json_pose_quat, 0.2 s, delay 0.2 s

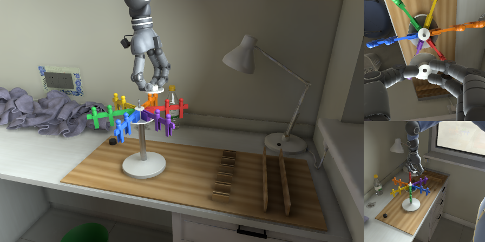R 673 -328 321, 1 -12 -99, 97 -24 4, 18, tips 0 -22 159, 15 18 160, -15 18 160. Base. Camera -56 -614 558, 88 24 -41, 25 -97 -1
{"arm": {"position": [0.673, -0.328, 0.321], "rotation": [0.050, 0.787, 0.614, -0.030], "gripper": 0.018, "thumb": [0.000, -0.022, 0.159], "index": [0.015, 0.018, 0.160], "middle": [-0.015, 0.018, 0.160]}, "base": [0.000, 0.000, 0.000]}

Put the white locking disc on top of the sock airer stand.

{"arm": {"position": [0.683, -0.272, 0.298], "rotation": [0.045, 0.786, 0.616, -0.028], "gripper": 0.003, "thumb": [0.000, -0.019, 0.157], "index": [0.015, 0.015, 0.158], "middle": [-0.015, 0.015, 0.159]}}
